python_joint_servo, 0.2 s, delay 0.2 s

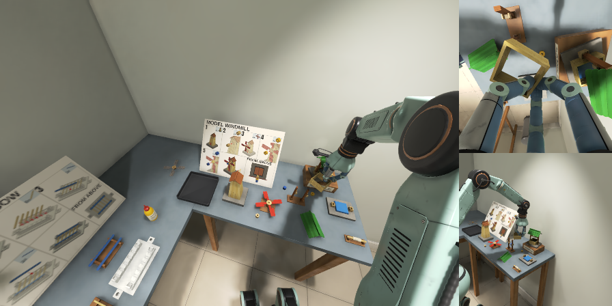R joints 28 23 95 7 54 27, 438 -236 167, 0 1 -100, 52 -86 -1, 1, tips 0 -10 147, 6 5 145, -6 5 146. Torso joints 230. Base. Camera 57 206 702, 72 -3 -69, -5 -100 0
arm.servo_j([0.493, 0.399, 1.656, 0.114, 0.941, 0.473])
arm.gripper.move(0.001)
arm.move_thumb(0.000, -0.010, 0.147)
arm.move_index(0.006, 0.005, 0.145)
arm.move_middle(-0.006, 0.005, 0.146)
torso.move(0.230)
base.move(0.000, 0.000, 0.000)

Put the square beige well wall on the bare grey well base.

arm.servo_j([0.607, 0.441, 1.652, 0.134, 0.923, -0.160])
arm.gripper.move(0.000)
arm.move_thumb(0.000, 0.006, 0.139)
arm.move_index(-0.004, -0.007, 0.137)
arm.move_middle(0.006, -0.008, 0.136)
